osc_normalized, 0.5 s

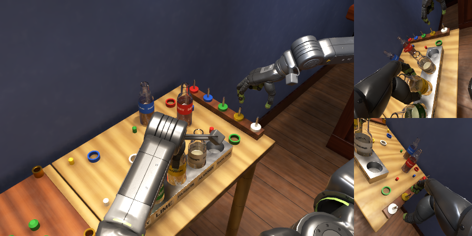R 469 -112 119, 0 0 -100, 84 54 0, 67, tips 15 6 124, 23 88 126, 6 88 126, -10 40 66, -21 39 60. L 408 233 137, -1 0 -100, -80 60 1, 44, tips 16 -16 124, 24 -75 125, 6 -75 126, -10 -42 56, -22 -42 51. Base. Camera -27 530 775, 60 -41 -69, -56 -83 0

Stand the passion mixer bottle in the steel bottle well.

[0.000, 0.000, 0.000, 0.000, 0.000, 0.000, -0.40, 0.000, 0.000, 0.000, 0.000, 0.000, 0.000, 0.000, 0.000, 0.000, 0.000, 0.000, 0.000, 0.000, 0.000, 0.000, -0.001, 0.002, -0.068, 0.000, 0.000, 0.000, 0.40, 0.000, 0.000, 0.000, 0.000, 0.000, 0.000, 0.000, 0.000, 0.000, 0.000, 0.000, 0.000, 0.000, 0.000, 0.000, 0.000, 0.000, 0.000]
